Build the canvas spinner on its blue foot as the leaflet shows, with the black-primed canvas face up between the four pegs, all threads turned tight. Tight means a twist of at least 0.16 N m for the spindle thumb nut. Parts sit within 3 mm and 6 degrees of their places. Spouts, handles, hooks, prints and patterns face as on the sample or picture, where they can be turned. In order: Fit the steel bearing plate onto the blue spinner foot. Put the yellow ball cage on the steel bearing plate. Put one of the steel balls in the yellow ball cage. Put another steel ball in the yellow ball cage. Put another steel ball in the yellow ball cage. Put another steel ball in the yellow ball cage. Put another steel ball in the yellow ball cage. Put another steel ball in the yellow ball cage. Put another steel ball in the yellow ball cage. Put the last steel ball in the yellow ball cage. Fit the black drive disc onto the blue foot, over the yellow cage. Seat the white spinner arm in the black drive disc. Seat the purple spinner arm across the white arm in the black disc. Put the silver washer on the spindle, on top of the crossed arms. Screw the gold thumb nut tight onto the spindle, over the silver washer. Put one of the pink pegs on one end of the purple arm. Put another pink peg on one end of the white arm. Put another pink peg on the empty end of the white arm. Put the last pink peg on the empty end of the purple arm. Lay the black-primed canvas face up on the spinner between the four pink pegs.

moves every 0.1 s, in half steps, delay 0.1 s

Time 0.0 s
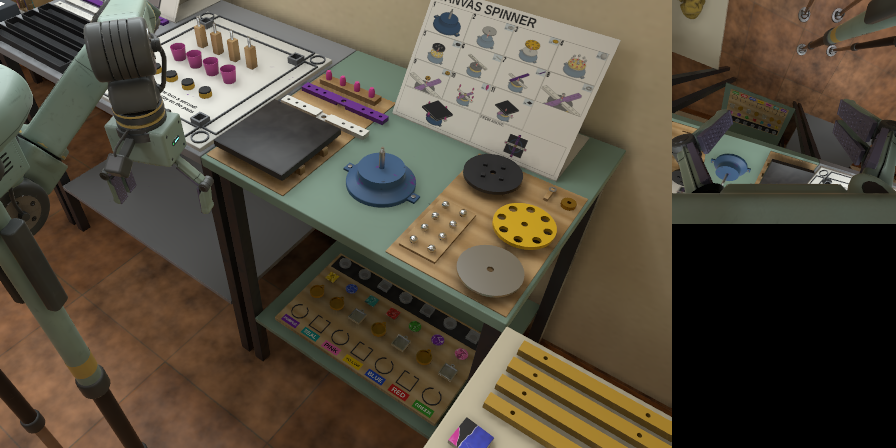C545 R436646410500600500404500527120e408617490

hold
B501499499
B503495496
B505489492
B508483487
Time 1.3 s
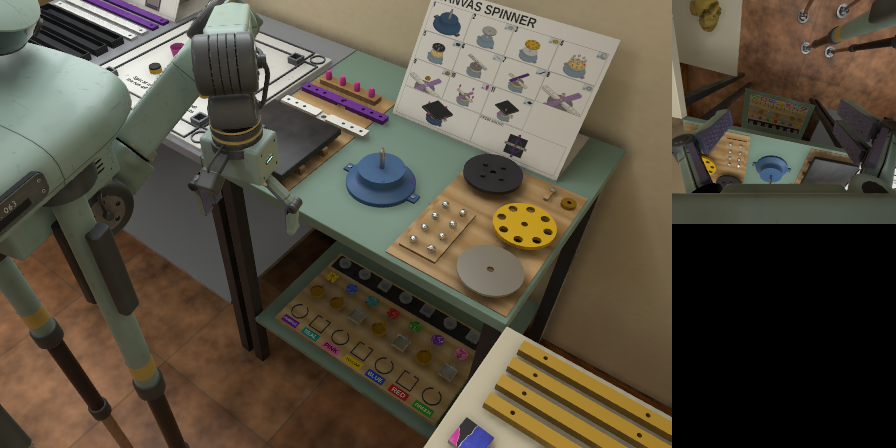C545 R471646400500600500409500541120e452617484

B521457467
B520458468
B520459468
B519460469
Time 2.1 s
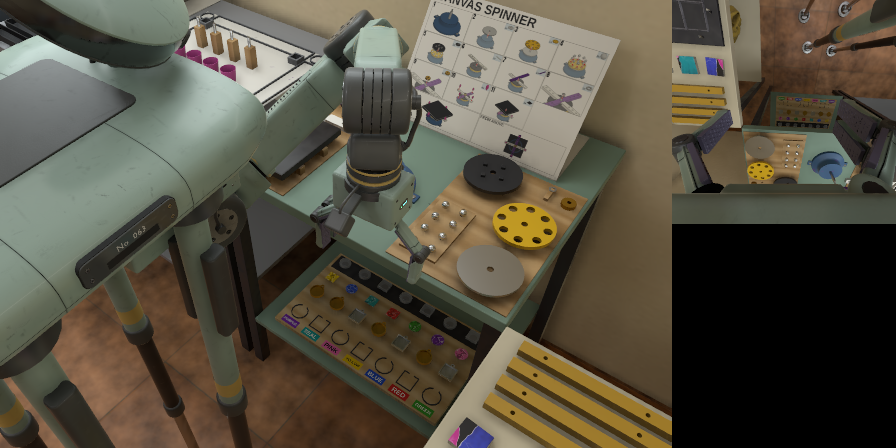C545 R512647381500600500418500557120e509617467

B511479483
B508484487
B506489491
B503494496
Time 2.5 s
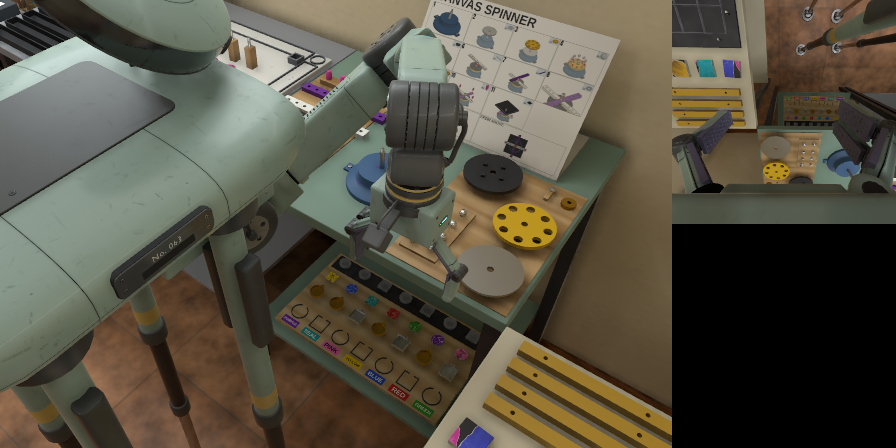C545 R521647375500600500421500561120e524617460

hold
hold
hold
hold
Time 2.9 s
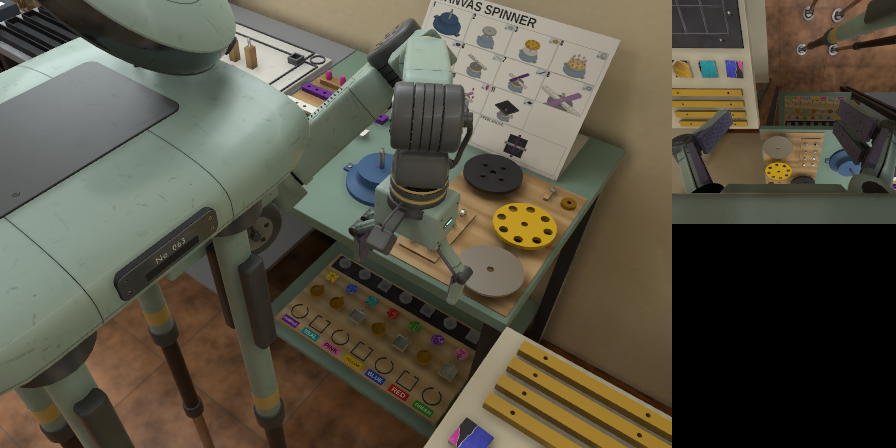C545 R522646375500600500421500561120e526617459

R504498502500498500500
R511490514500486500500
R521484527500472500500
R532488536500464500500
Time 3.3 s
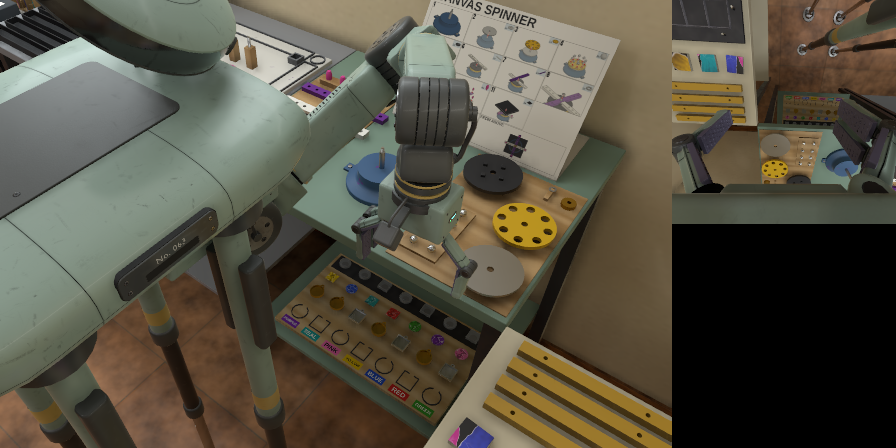C545 R524645377500600500416500555120e525617460

R537496540500464500500
R539500544500462500500
R539502544500462500500
R539506544502462499500
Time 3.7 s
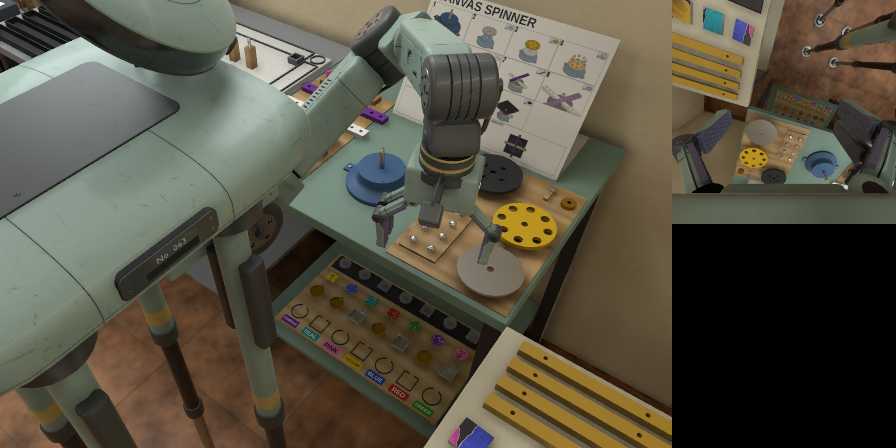C545 R532644385500600500404500529120e520616468

R538508542502462499500
R537508543500462500500
R539508544500462500500
R538510542500462500500
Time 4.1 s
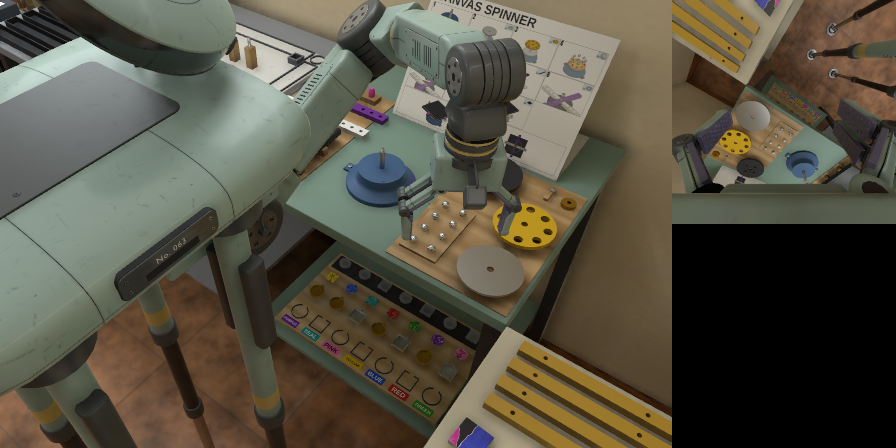C545 R541646395499600500400499501120e514616475

R538510542502462499500
R538510542502462499500
R538512542500462500500
R537514543500462500500
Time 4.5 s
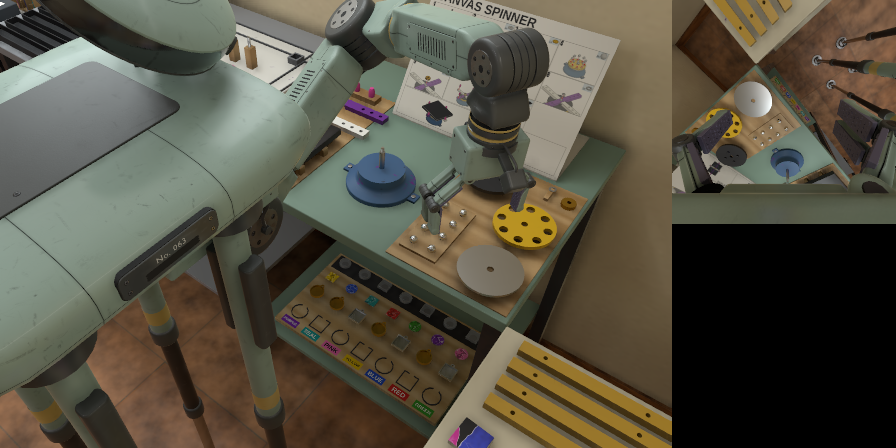C545 R549648404499600500404499472120e510616479

R537514543501462497500e495516518
R537514540501462497500e508528516
R537516540500462500500e503522512
R538516542500462500500
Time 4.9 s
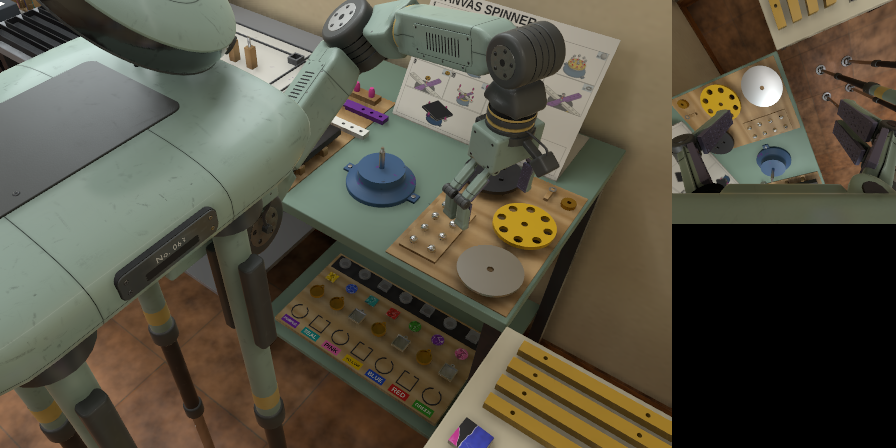C545 R557651413500600500416500445120e508619483

R538516542502462499500
R535518542502462499500
R534522540500462500500
R536524539500462500500
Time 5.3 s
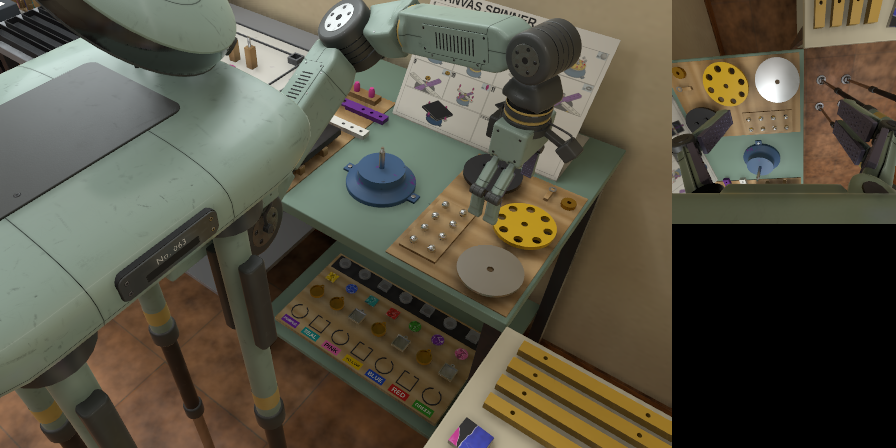C545 R565655422500600500435500424120e506620485

R534526540502462499500
R526528531501466497500
R518530522499472498500
R511520510500484500500
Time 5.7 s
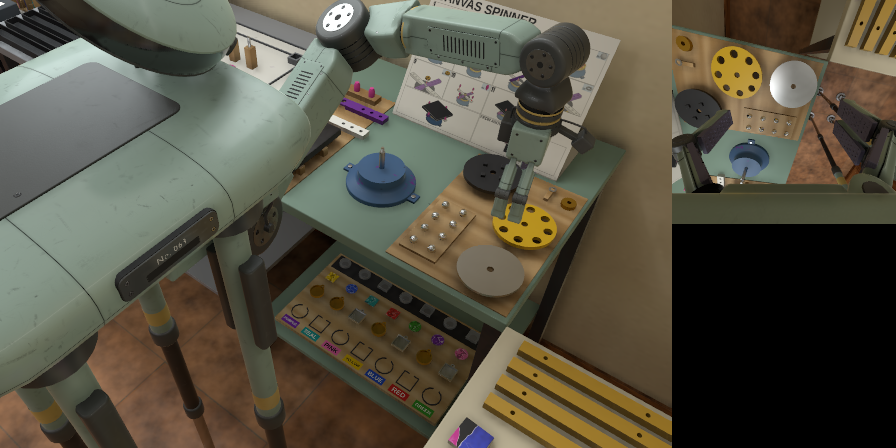C545 R572661429500600500458500409120e505621486

hold
hold
hold
hold
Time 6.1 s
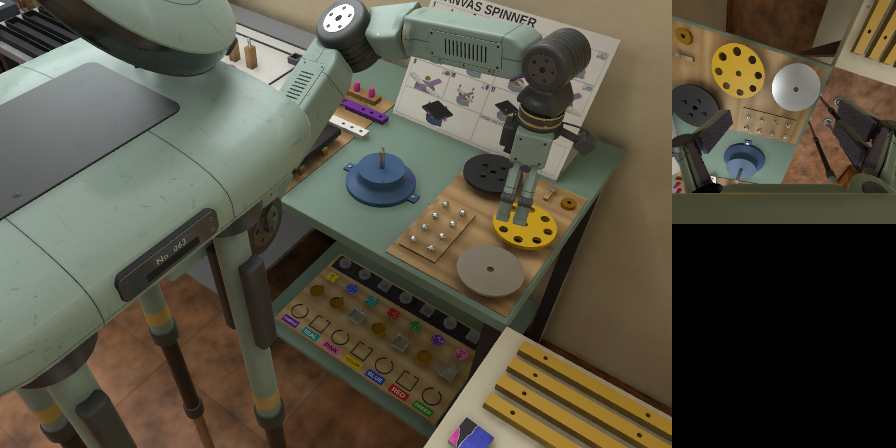C545 R573663430500600500462500407120e505621486

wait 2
R499512491500504500500
R499528479500508500500
R500552469500512500500
R502574466500516500500
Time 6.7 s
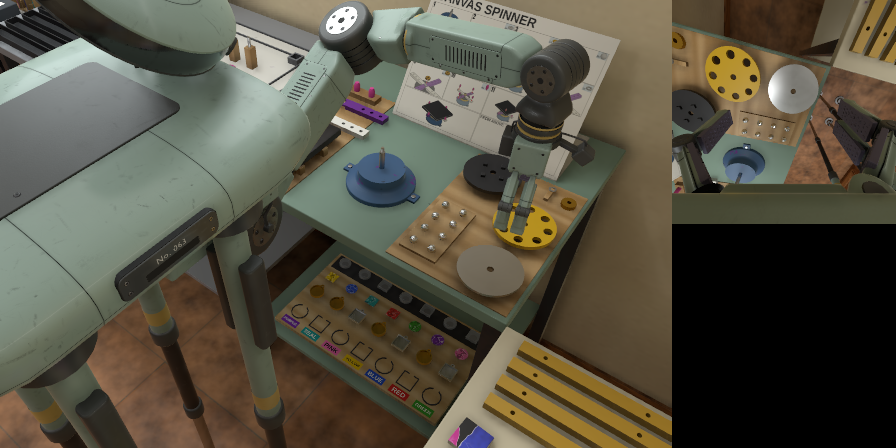C545 R573667427500600500458500409120e506622486

R501590468499520498500
R500596474499522498500
R498590482500520500500
R499586487500518500500
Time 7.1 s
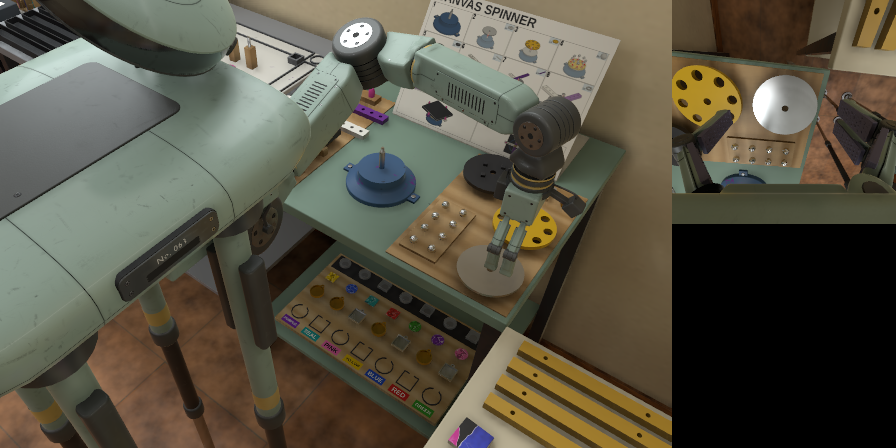C545 R573686421500600500445500416120e511630487

R501566494500512500500
R502542499499506498500
R500522500
hold
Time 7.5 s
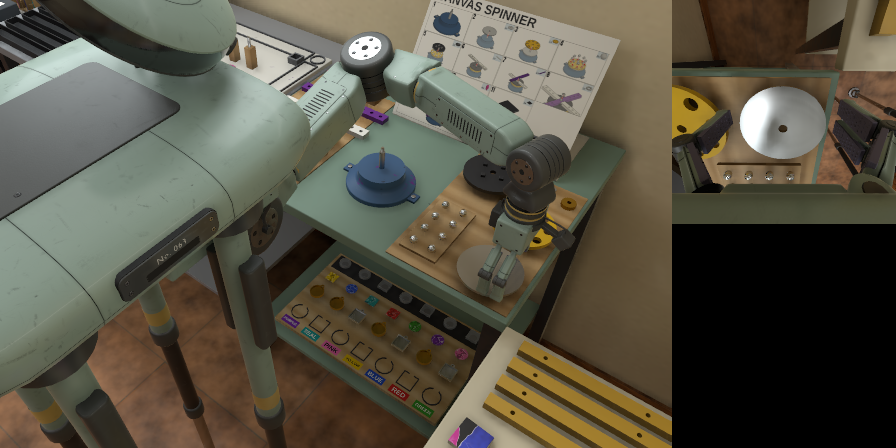C545 R573699420500600500439500421120e514637488

hold
hold
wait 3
R500510500
R498522501501502502500
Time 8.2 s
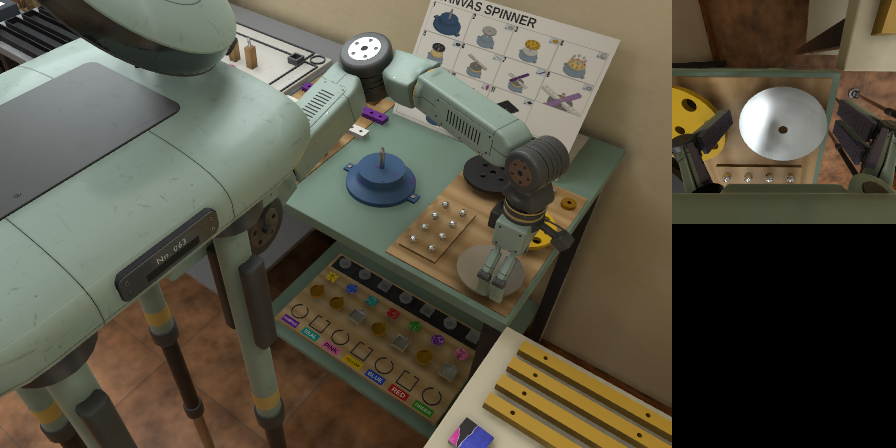C545 R573699420501600500439500421120e514638488

R497524502
R495520503
R489512509
R484506512
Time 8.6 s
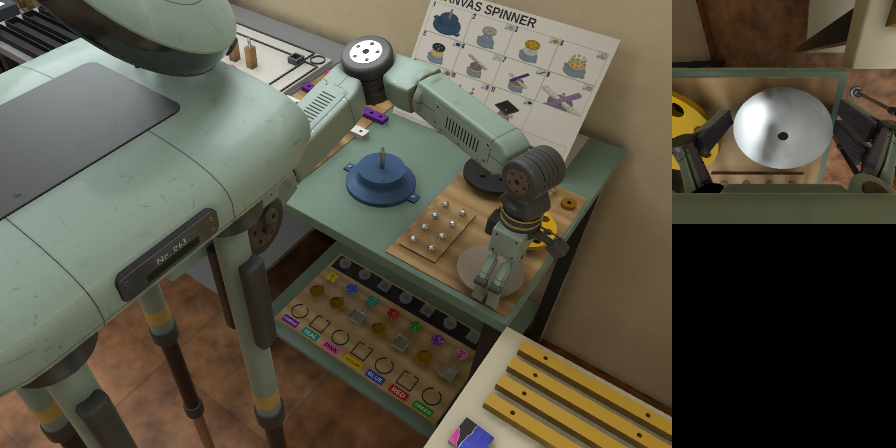C545 R572704420500600501438500421120e514640489

R481502514
R483500515
R489500509
hold
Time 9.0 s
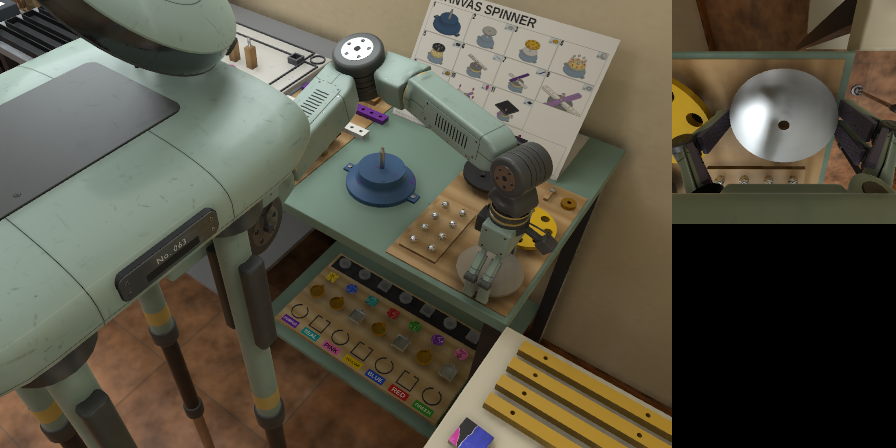C545 R568705424500600500438500421120e510640492

hold
R500500500500500500480
hold
hold
hold
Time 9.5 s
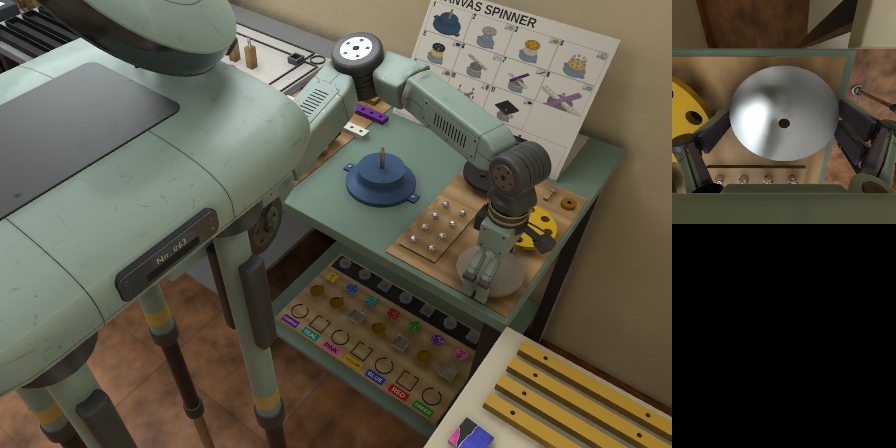C545 R568705424500600500439500421119e510640492

hold
hold
hold
hold
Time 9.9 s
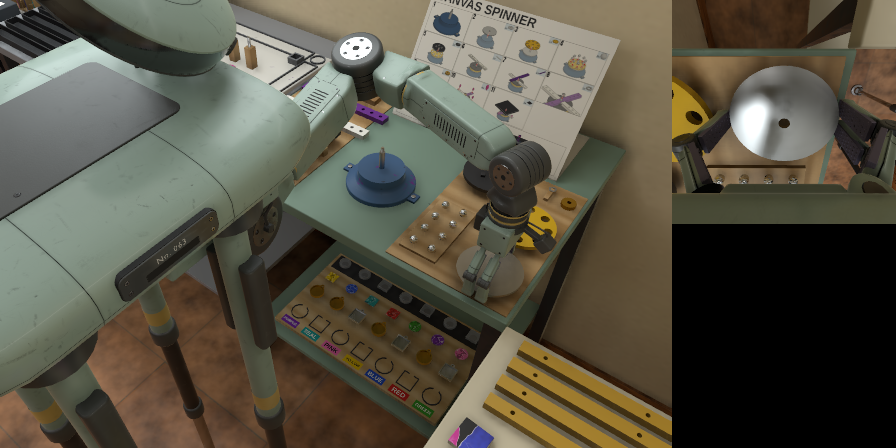C545 R568705424500600500439500421119e510640492

R498480504
R493460511
R476448534
R458446557e437488535
R448450575
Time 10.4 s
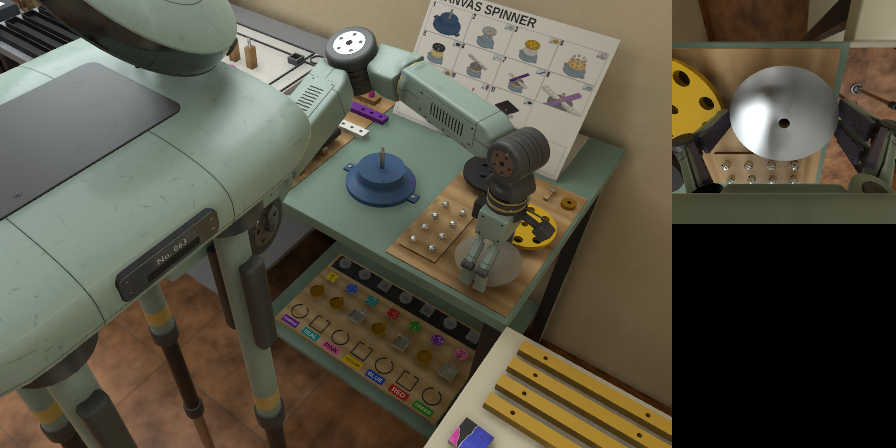C545 R566698427500600500438500421119e505637494

R442458584
R439464588
R438468586
R437472587
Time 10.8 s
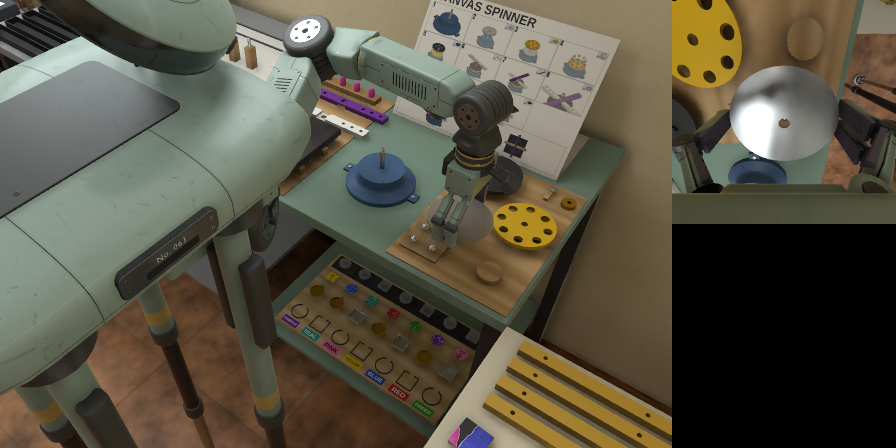C545 R554689444501600500438500421119e485636503

R436474590
R436476590
R438480589
R437484591e394492493
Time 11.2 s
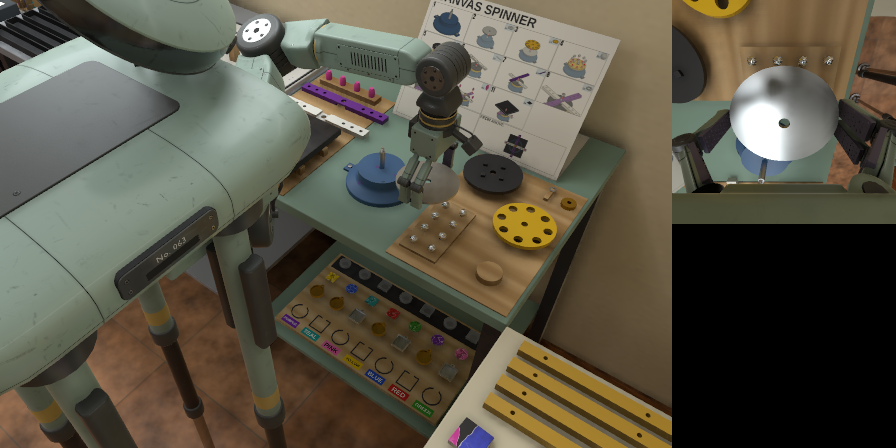C545 R540684463501600500438500421119e463638508

R438488589e402488486
R442494581e415508489
R449502572e428504486
R467514549e449484482
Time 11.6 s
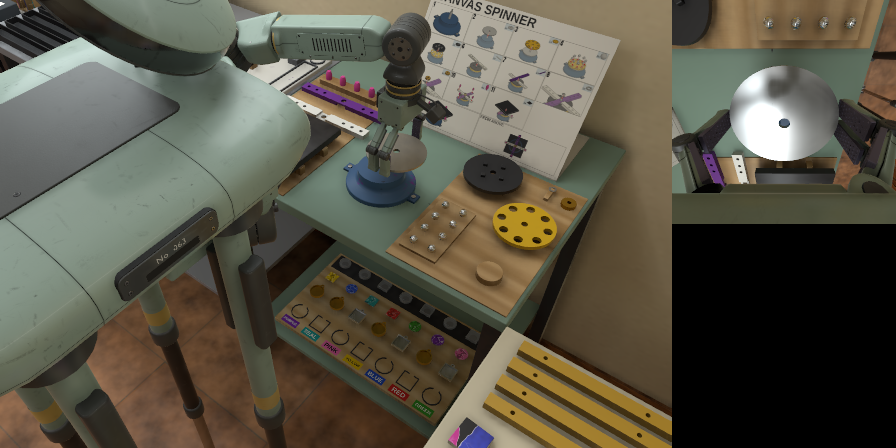C545 R527681482500600500438500421119e442639507

R486518523e475486490
R496518505e492500498
R498514501e500504500
R500508500
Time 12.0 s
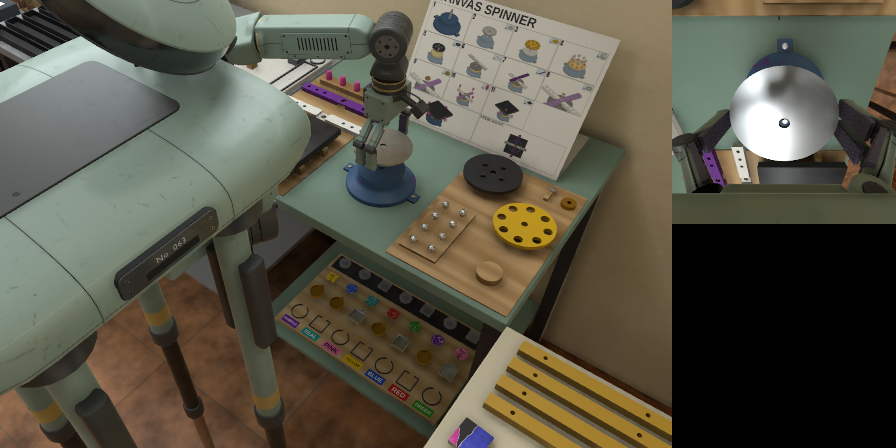C545 R523685489500600500438500421119e435638505

hold
hold
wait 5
R499498498
R497500499
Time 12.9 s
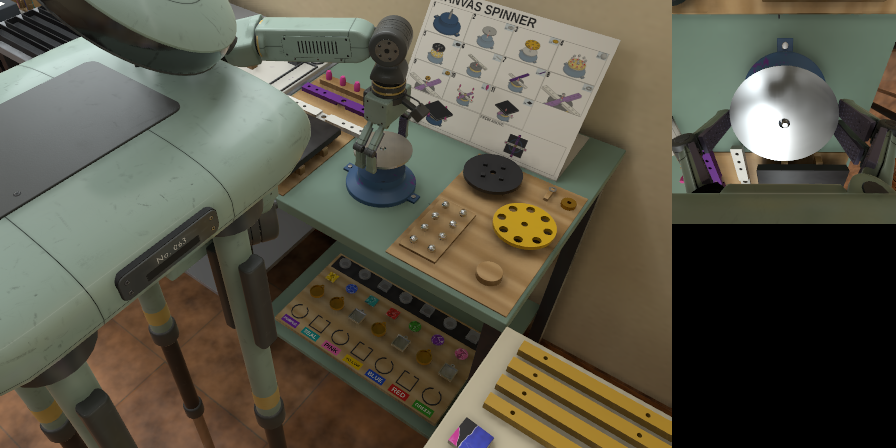C545 R523687489500600500438500421119e435639505

R497504499
R500510500
R502518499
R500526500
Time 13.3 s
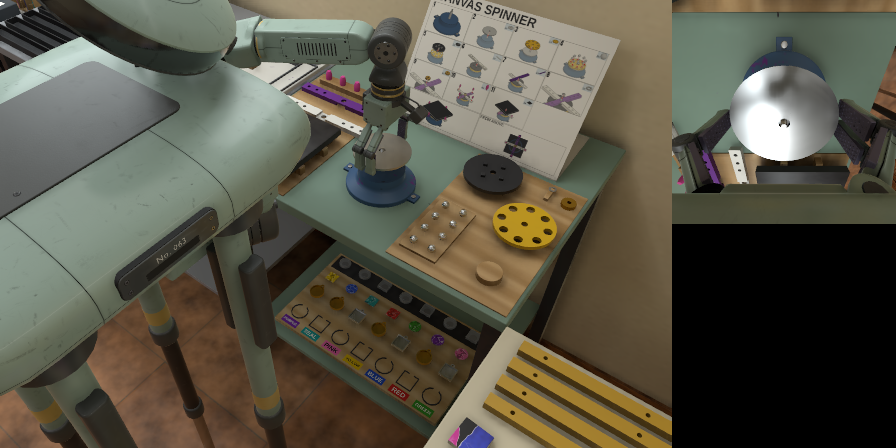C545 R522688489500600500439500421119e434640505

R499528498
R499526498
R500522500
R500518500
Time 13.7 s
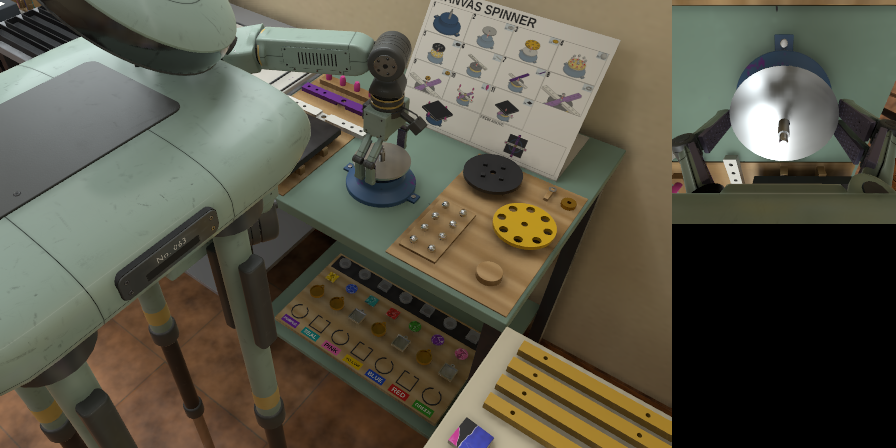C545 R523695489500600500439500421119e434642506

R500512500
R500504500
hold
hold
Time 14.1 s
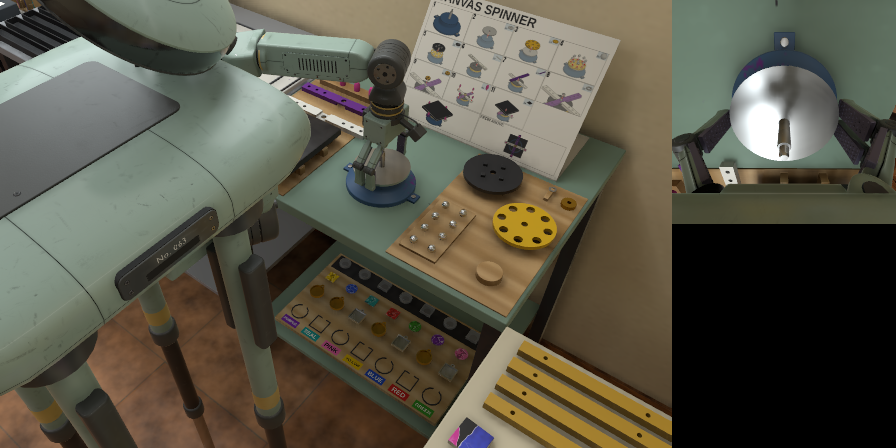C545 R523698489500600500438500421119e434644506

hold
hold
R500500500500500500510
hold
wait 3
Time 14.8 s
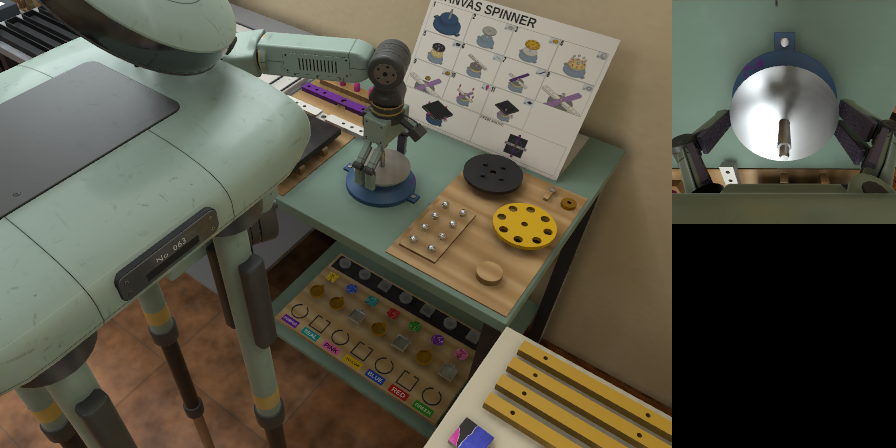C545 R523698489500600500439500421120e434644506

hold
R513496487
R527488476
R530476476
R529468482
R544468477
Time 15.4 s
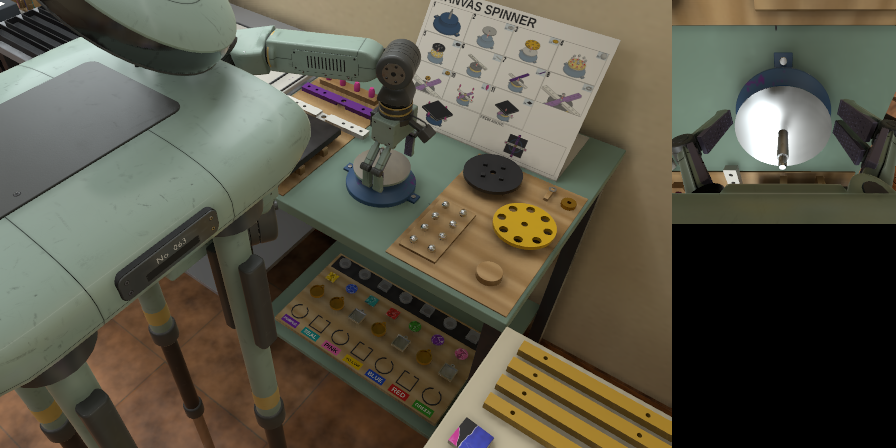C545 R527695485500600500438500421120e440641507

R567474467
R582482458
R587488455
R589494454
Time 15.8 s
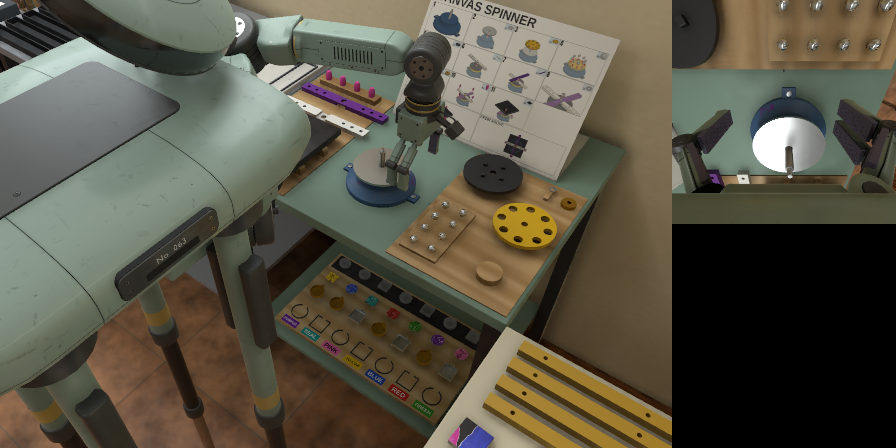C545 R540689478500600500439500421120e455636508

R592498454
R592502454
R589504454
R587510455
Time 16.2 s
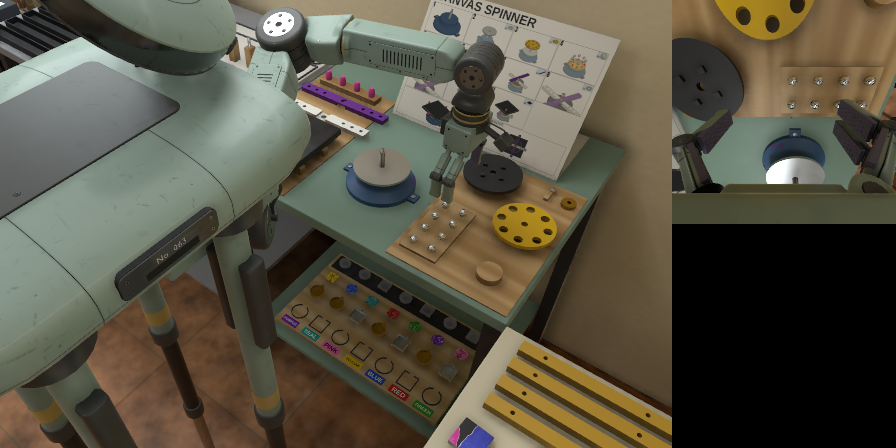C545 R560689468499600500439500421120e478634505

R588514456
R582522461
R564528467
R538530481
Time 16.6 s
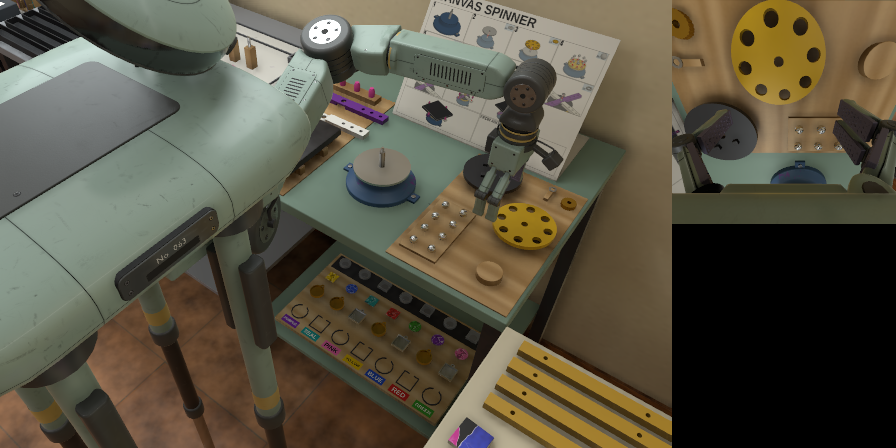C545 R579692458499600500439500421120e498635498

R515530493499500498500
R504520500
hold
hold
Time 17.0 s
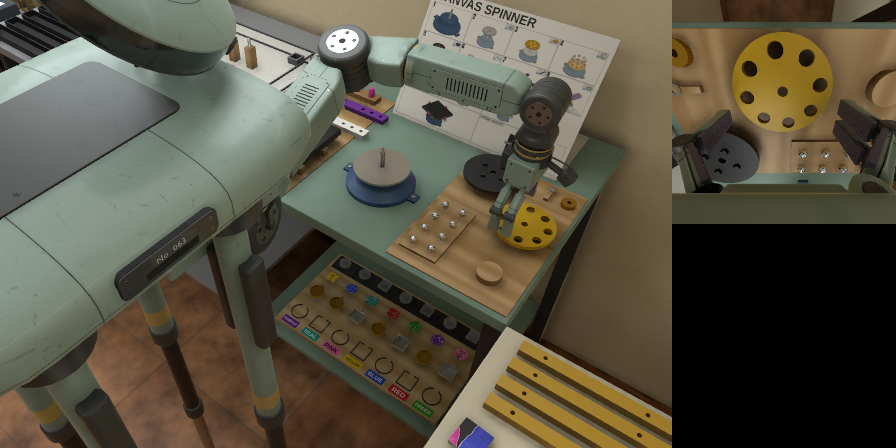C545 R584697455500600500439500421120e503638496

hold
hold
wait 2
R498514501
R498528501
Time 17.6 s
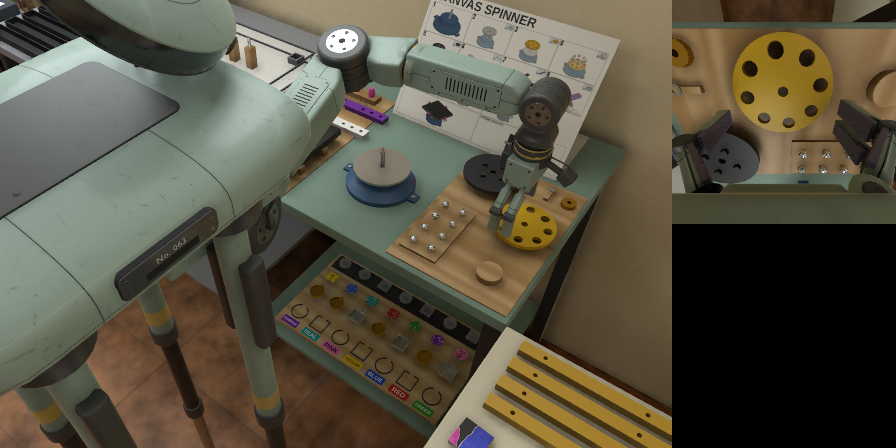C545 R584698455500600500439500421120e503638496

R500528500
R500520500
R500510500
hold
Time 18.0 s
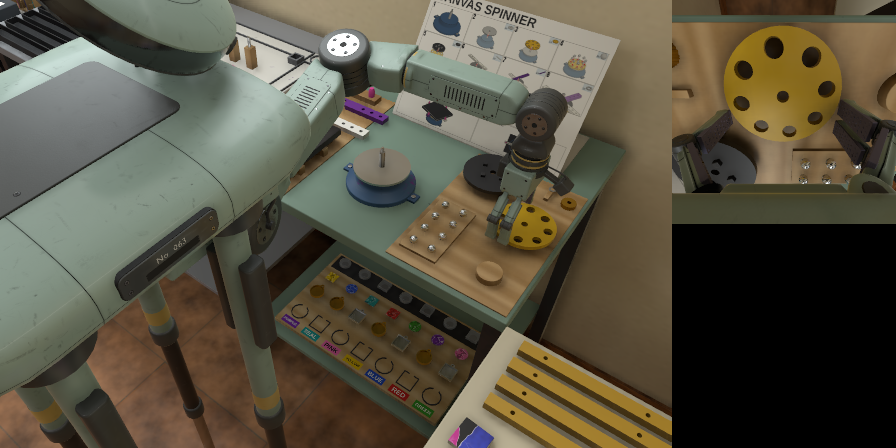C545 R584703456500600500439500421120e503640497

hold
R500500500500500500480
hold
hold
hold
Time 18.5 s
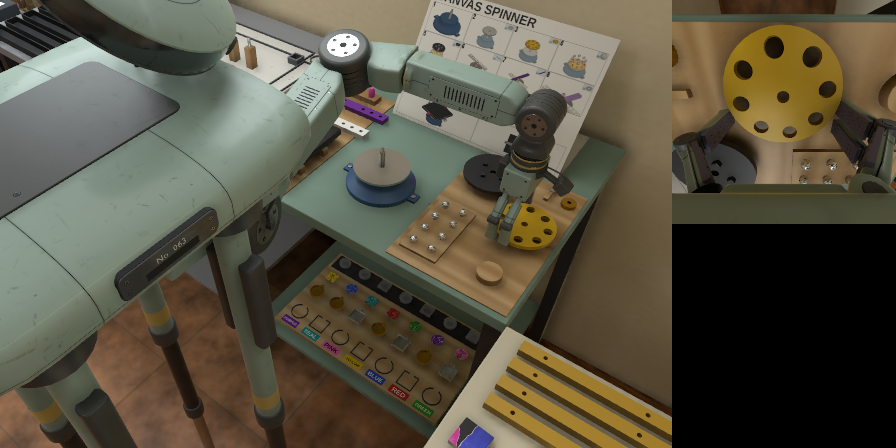C545 R584703456500600500439500421115e503640497

hold
hold
R500500500
hold
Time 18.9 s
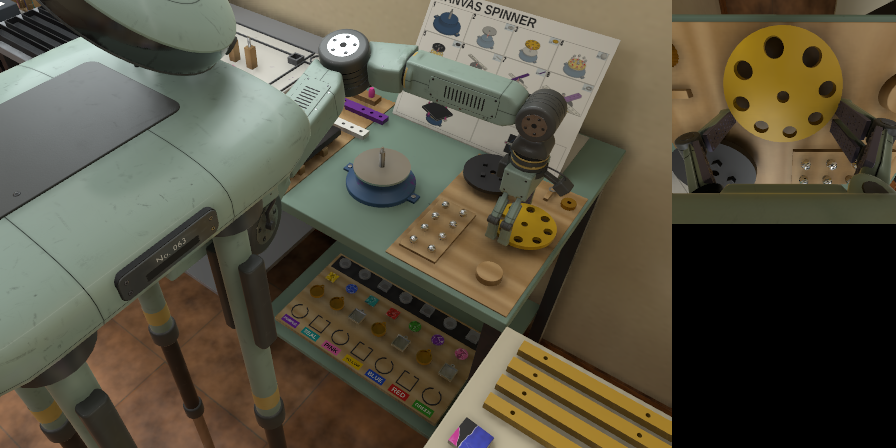C545 R584703456500600500439500421115e503640497

hold
R497480502
R490460506
R467448518500504500500
R440450533500506500500
R423456543500506500500
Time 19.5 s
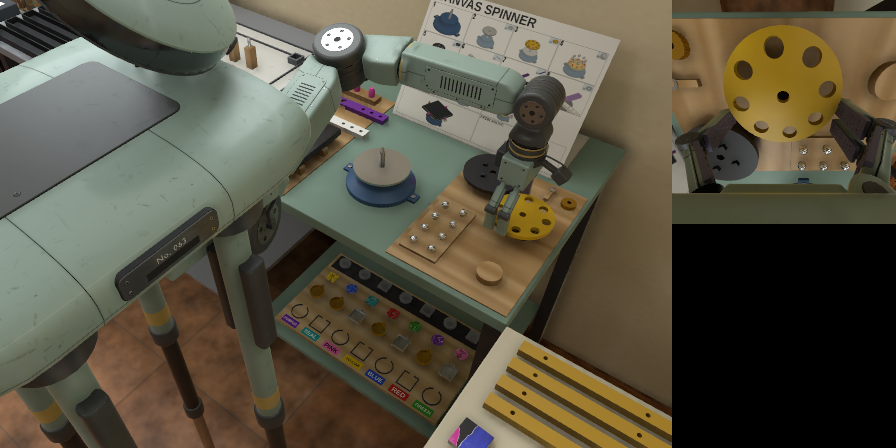C545 R580696458500600500438500422115e499637498

R415462549500506500500
R411466551499506503500
R410470552499506503500
R408474553499506503500
